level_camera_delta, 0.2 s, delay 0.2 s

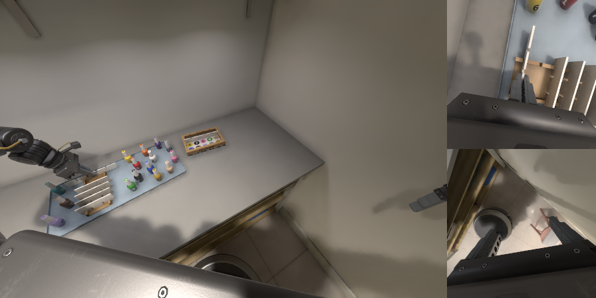R 565 390 140, 0 100 0, 98 0 -18, 110. L -605 582 378, 28 94 19, 57 0 -82, 3. Base. Head 10 48. Camera 618, 0 74 67, 100 0 0

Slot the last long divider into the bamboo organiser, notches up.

R500500500 L507436504500500500497 B500500500 E500500
